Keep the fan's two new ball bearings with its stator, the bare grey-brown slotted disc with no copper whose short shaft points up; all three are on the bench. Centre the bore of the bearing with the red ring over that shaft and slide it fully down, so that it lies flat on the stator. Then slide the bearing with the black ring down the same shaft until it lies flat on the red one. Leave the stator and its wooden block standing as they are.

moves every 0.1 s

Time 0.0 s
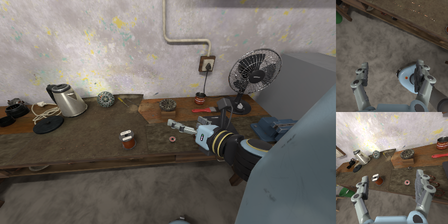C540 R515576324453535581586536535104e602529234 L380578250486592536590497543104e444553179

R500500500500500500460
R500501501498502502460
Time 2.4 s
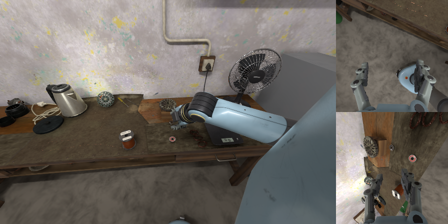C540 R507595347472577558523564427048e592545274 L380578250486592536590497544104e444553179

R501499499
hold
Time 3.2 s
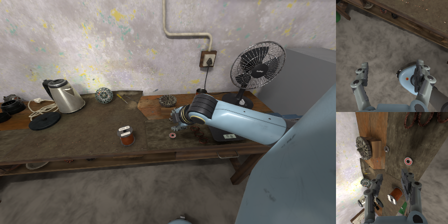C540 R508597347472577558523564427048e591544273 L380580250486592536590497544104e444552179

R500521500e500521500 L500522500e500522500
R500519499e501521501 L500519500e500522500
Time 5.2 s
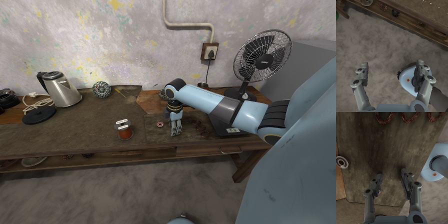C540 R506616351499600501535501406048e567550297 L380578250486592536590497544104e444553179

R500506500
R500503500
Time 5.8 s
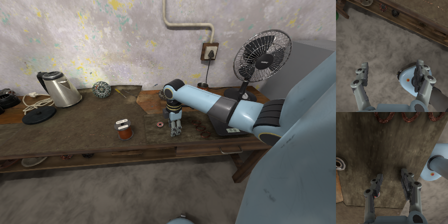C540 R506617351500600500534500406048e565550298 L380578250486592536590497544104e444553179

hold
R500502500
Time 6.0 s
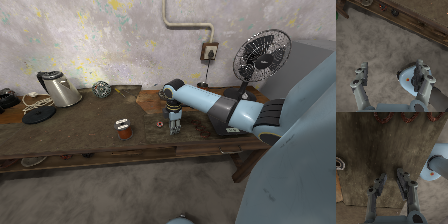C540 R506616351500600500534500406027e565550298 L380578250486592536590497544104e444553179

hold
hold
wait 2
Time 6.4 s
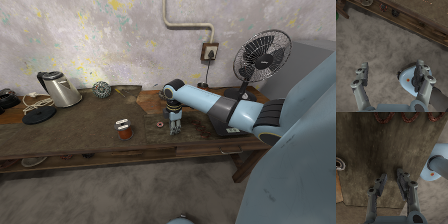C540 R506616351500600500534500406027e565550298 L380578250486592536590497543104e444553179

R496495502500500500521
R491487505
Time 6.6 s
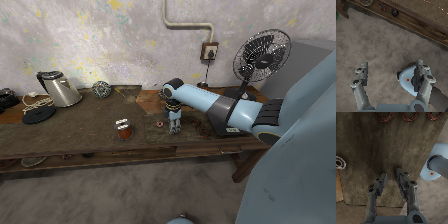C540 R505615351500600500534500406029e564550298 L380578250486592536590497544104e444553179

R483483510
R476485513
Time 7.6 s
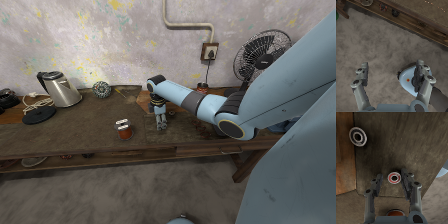C540 R489617360500600500535500406048e543549304 L380578250486592536590497544104e444553179

hold
R500501500500501500479
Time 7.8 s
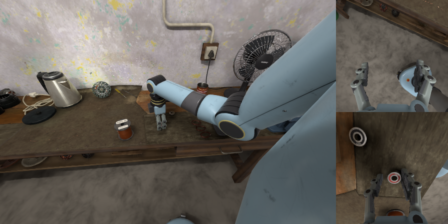C540 R489617360500600500535500406048e544549304 L380578250486592536590497544104e444553179

hold
hold
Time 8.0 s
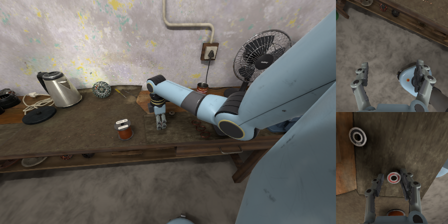C540 R489617360500600500534500406038e543549304 L380578250486592536590497544104e444553179

hold
R501502499
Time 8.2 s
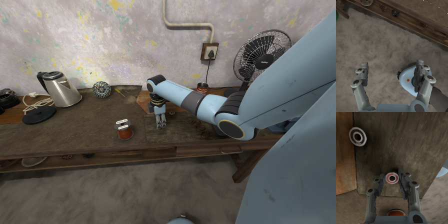C540 R489616360500600500534500406033e543549304 L380578250486592536590497544104e444553179

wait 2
R501502499500500500490
hold
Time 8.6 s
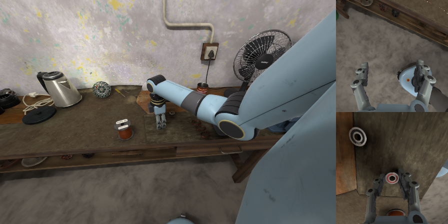C540 R489616360500600500534500406033e544549304 L380578250486592536590497543104e444553179

hold
hold
hold
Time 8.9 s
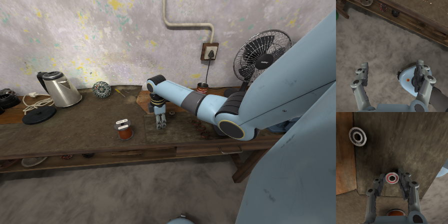C540 R489616360500600500534500406033e544549304 L380578250486592536590497543104e444553179

R501495500
R501487501501500500500
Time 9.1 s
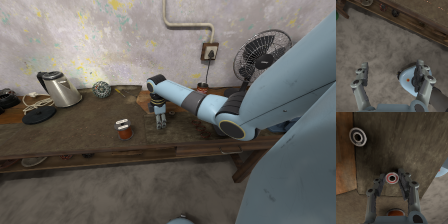C540 R489615360500600500534500406033e544549304 L380578250486592536590497543104e444553179

R502474507507500502500
R503464513513500505500
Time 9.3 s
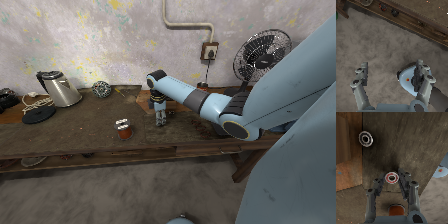C540 R489609362498600506534507406033e546549304 L380578250486592536590497543104e444553179

R504457520516499506500
R505454526515500505500
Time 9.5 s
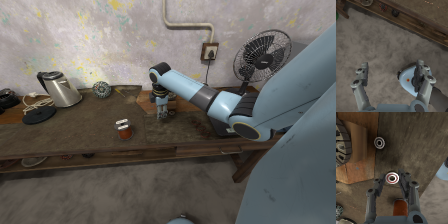C540 R490600367494598518534519408033e552549304 L380578250486592537590497543104e443553179

R506455532512500503500
R508458536509500502500
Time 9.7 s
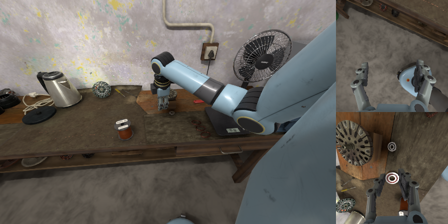C540 R491593372492597524533525409033e556547307 L380578250486592537590497543104e444553179

R510466542505500502500
R512476547
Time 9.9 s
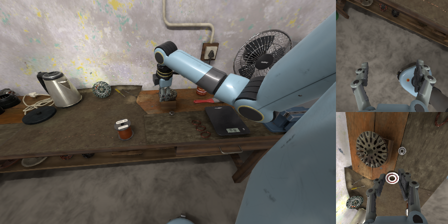C540 R494585383491596528533530410033e558543313 L380578250486592537590497543104e444553179

R513487550497500499500
R513494549494500497500
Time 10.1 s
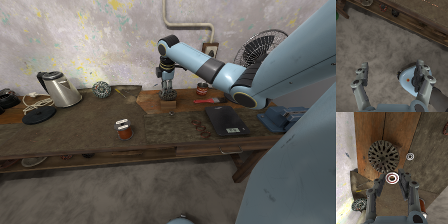C540 R496583393492597525533526409033e557538320 L380578250486592536590497543104e444553179

R511499541491500496500
R509502531488501495500
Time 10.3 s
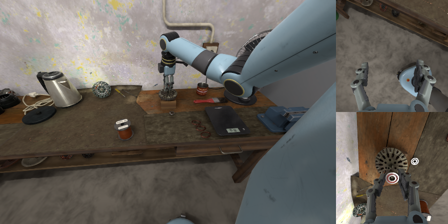C540 R498583401495598517534518408033e551533327 L380578250486592536590497544104e444553179

R507505519486501494500
R504507510485500494500
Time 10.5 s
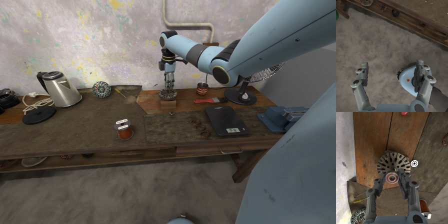C540 R500584405499600506534506406033e544528332 L380578250486592536590497544104e444553179

R501505503490500496500
hold
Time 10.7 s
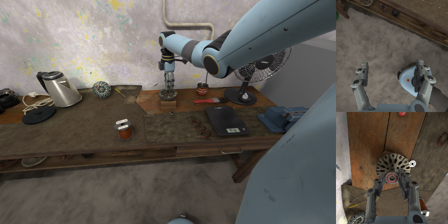C540 R500585405501600500534500406033e538523335 L380578250486592536590497544104e444553179

hold
R501499498
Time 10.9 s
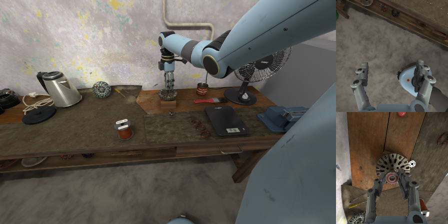C540 R500585405501600501534500406033e537523335 L380578250486592536590497544104e444553179

hold
hold
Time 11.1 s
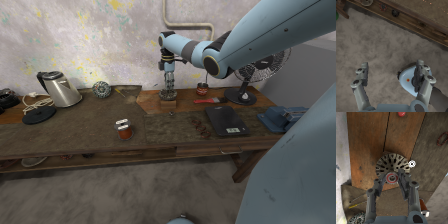C540 R500585405501600500534500406033e537524335 L380578250486592536590497544104e444553179

R499503499
R498506499
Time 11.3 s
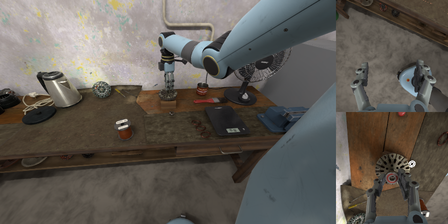C540 R500586405501600500534500406033e537524335 L380578250486592536590497544104e444553179

R499507499
R499505499
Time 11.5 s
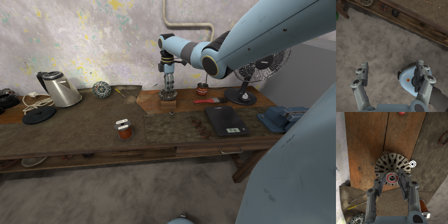C540 R500588405501600500534500406033e537524335 L380578250486592536590497544104e444553179

R500506499
R500507499
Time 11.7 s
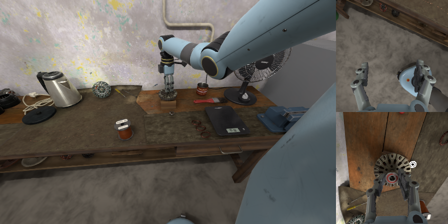C540 R499589405501600500534500406033e536524335 L380578250486592536590497544104e444553179

R500508500
R500508500
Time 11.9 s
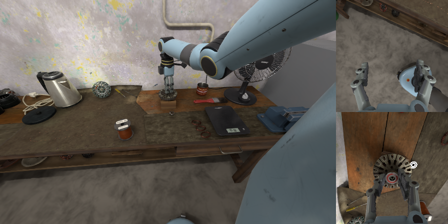C540 R499591405501600500534500406033e536524335 L380578250486592536590497544104e444553179

R500507500
R501505500
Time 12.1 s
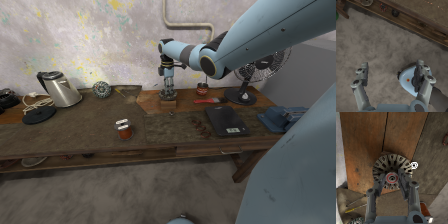C540 R499592405501600500534500406033e535524334 L380578250486592536590497544104e444553179

hold
hold
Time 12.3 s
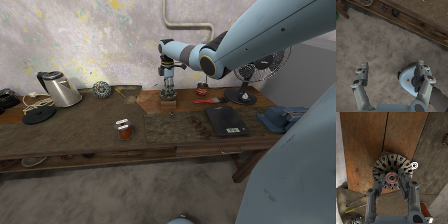C540 R499592405501600500534500406033e535524335 L380578250486592536590497544104e444553179

hold
R501500500
R501498499
hold
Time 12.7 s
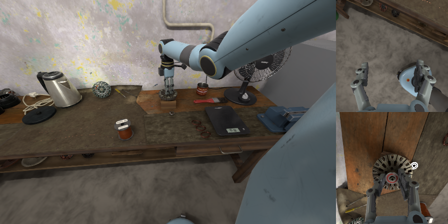C540 R499592405501600500534500406033e535524334 L380578250486592536590497544104e444553179

R500500500
R500501500
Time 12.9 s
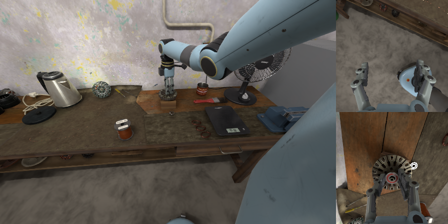C540 R500592404501600500534500406033e535524334 L380578250486592536590497543104e444553179

R500501500
hold
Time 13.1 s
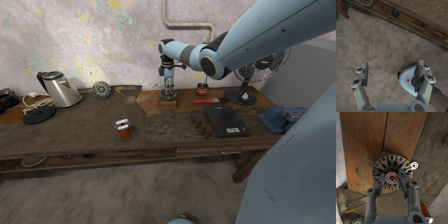C540 R500592405501600500534500406033e535524335 L380578250486592536590497544104e444553179

hold
R500501500499500500515
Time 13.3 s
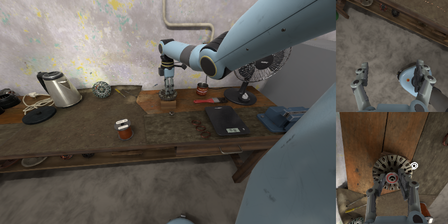C540 R500592405501600500534500406033e535524335 L380578250486592536590497544104e444553179

hold
hold
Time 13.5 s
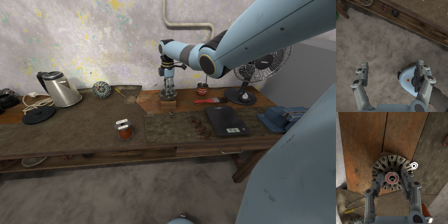C540 R500593405501600499534499406048e535523335 L380578250486592536590497544104e444553179

hold
hold
hold
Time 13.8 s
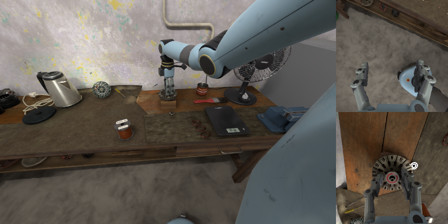C540 R500593405501600500534499406048e535523335 L380578250486592536590497544104e444553179

R500497500
R500495499501501501500
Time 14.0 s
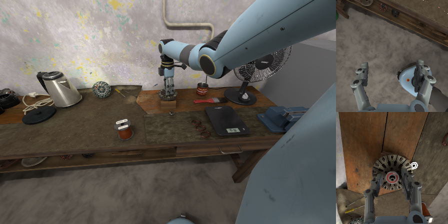C540 R499593405501600500534499406048e535523335 L380578250486592536590497544104e444553179

R500491499503506503500
R501490499504512506500
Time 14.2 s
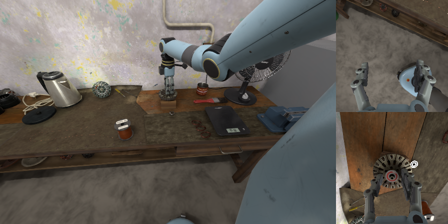C540 R500591404500600501531502405048e537525334 L380578250486592536590497543104e444553179

R501487496505516509500
R502487492505517509500
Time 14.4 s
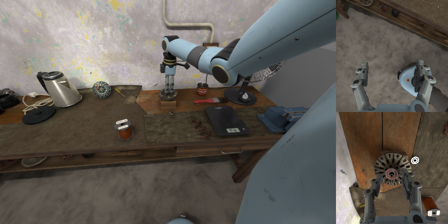C540 R500588404494600506519507402048e543528332 L380578250486592536590497543104e444553179

R503489486506517509500
R504491482506517509500
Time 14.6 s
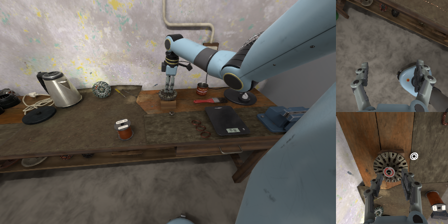C540 R500586402489599511507512401048e551531330 L380578250486592536590497543104e444553179

R506495477505517510500
R506497475505518510500
